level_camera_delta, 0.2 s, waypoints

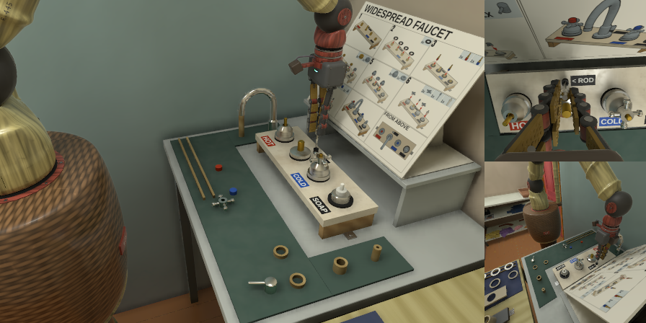R 195 467 873, -1 100 -1, 32 0 -95, 12. Camera 599, 0 55 84, 100 1 0

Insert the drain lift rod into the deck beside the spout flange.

R500527500500499501497
